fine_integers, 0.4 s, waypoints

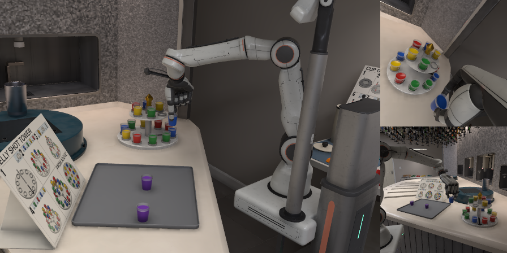R 575 177 195, -1 0 -100, 65 -76 -1, 20, tips 22 37 176, 21 93 178, 10 64 89, -14 60 80, -31 60 73. Camera -687 1247 719, 69 -64 -33, -66 -74 6
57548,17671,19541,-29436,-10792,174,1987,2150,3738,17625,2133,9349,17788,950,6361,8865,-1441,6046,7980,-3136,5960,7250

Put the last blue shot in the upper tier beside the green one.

71107,11457,21922,-30148,-8774,1,483,2229,4997,17356,2342,8179,17502,950,6364,8857,-1471,6086,7968,-3081,5955,7236
